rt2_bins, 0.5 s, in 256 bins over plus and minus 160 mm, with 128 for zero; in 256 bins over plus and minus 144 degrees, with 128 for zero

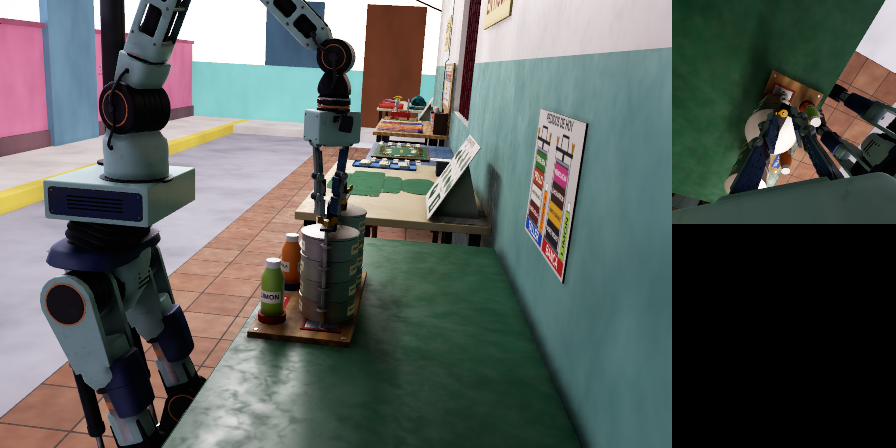R 448 -54 279, -1 0 -100, -77 -64 0, 24. Base. Camera 607 -1243 548, -11 96 -25, 99 13 5

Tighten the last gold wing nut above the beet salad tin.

0 128 128 128 128 128 185 211 128 128 128
